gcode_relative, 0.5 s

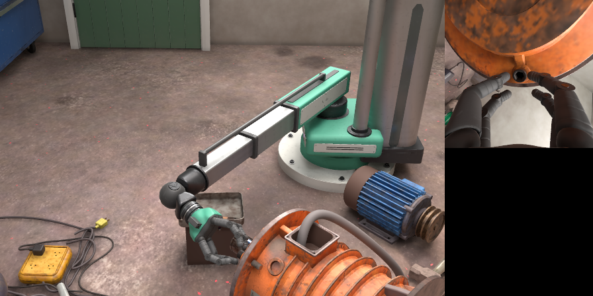R 385 919 293, -71 67 -20, -54 -34 77, 28, tips 18 -22 146, 18 23 146, -18 31 148, -18 -22 147. Camera 349 1907 1184, 6 -86 -51, -100 -6 -1

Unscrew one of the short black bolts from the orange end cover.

G91 G1 X0.6 Y3.9 Z-6.3 A-16.1 B12.4 C-6.3 S20.6
M100 (thumb) 0.0 5.4 0.5
M100 (index) 0.0 -2.2 0.6
M100 (middle) 0.0 -10.3 -0.6
M100 (ring) 0.0 7.0 0.0
